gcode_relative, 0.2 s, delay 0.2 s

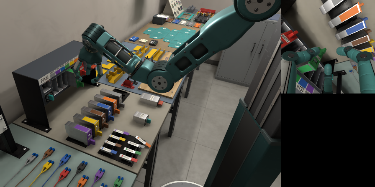R 554 -240 202, 22 -10 -97, -5 99 -11, 44, tips 0 -30 152, 26 15 152, -26 15 152. Base. Camera 395 551 684, -8 -81 -58, -100 4 7

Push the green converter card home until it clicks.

G91 G1 X-4.9 Y-5.1 Z-17.3 A-1.5 B-2.6 C-5.4 S44.4
